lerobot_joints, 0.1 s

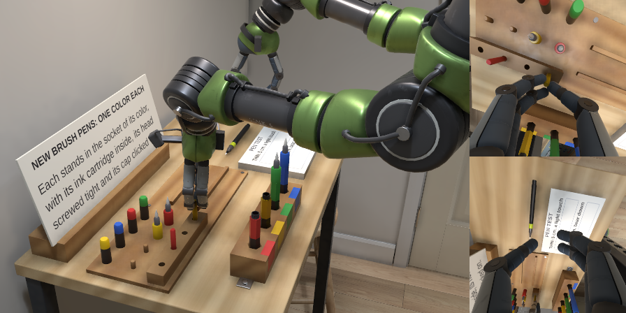R joints 19 2 99 23 -68 144, 525 -332 139, 0 1 -100, -97 -25 0, 30, tips 0 -24 145, 12 23 147, -12 23 146. L joints -19 9 78 30 -68 116, 521 31 63, 2 9 -100, 26 -96 -8, 0, tips 0 8 145, 12 -11 147, -12 -5 145. Torso joints 822. Base. Camera 194 777 585, 29 -83 -47, -94 -33 1
{"right_j1.pos": 19.1, "right_j2.pos": 2.4, "right_j3.pos": 98.9, "right_j4.pos": 22.9, "right_j5.pos": -68.0, "right_j6.pos": 144.1, "right_grip.pos": 24, "right_thumb_x.pos": 0.0, "right_thumb_y.pos": -24.3, "right_thumb_z.pos": 145.3, "right_index_x.pos": 11.5, "right_index_y.pos": 22.8, "right_index_z.pos": 146.9, "right_middle_x.pos": -11.5, "right_middle_y.pos": 22.9, "right_middle_z.pos": 146.3, "left_j1.pos": -18.7, "left_j2.pos": 9.5, "left_j3.pos": 78.4, "left_j4.pos": 30.3, "left_j5.pos": -67.8, "left_j6.pos": 116.1, "left_grip.pos": 0, "left_thumb_x.pos": 0.0, "left_thumb_y.pos": 7.7, "left_thumb_z.pos": 144.9, "left_index_x.pos": 11.5, "left_index_y.pos": -10.7, "left_index_z.pos": 146.7, "left_middle_x.pos": -11.5, "left_middle_y.pos": -4.8, "left_middle_z.pos": 144.8, "t1.pos": 822.4, "forward.pos": 0.0, "left.pos": 0.0, "turn_left.pos": 0.0}

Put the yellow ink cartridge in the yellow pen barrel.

{"right_j1.pos": 19.1, "right_j2.pos": 2.4, "right_j3.pos": 98.9, "right_j4.pos": 22.9, "right_j5.pos": -68.0, "right_j6.pos": 144.1, "right_grip.pos": 24, "right_thumb_x.pos": 0.0, "right_thumb_y.pos": -24.3, "right_thumb_z.pos": 145.3, "right_index_x.pos": 11.5, "right_index_y.pos": 23.4, "right_index_z.pos": 146.8, "right_middle_x.pos": -11.5, "right_middle_y.pos": 23.0, "right_middle_z.pos": 146.2, "left_j1.pos": -18.7, "left_j2.pos": 8.9, "left_j3.pos": 83.6, "left_j4.pos": 29.4, "left_j5.pos": -71.9, "left_j6.pos": 118.6, "left_grip.pos": 0, "left_thumb_x.pos": 0.0, "left_thumb_y.pos": 3.5, "left_thumb_z.pos": 143.5, "left_index_x.pos": 11.5, "left_index_y.pos": -3.9, "left_index_z.pos": 144.0, "left_middle_x.pos": -11.5, "left_middle_y.pos": -5.5, "left_middle_z.pos": 144.9, "t1.pos": 822.4, "forward.pos": 0.1, "left.pos": 0.1, "turn_left.pos": 0.0}
